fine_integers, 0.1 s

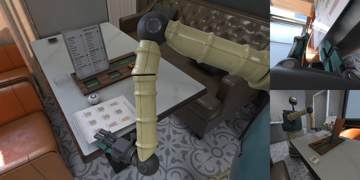R 686 97 44, 99 -8 -13, -12 8 -99, 46. Base. Camera 339 405 718, 37 -65 -67, -88 -47 -2
68587,9651,4447,-12005,14047,-11544,4645,0,0,0

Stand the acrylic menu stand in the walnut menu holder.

71165,9353,4450,-12049,14046,-11513,4646,-2,1,1
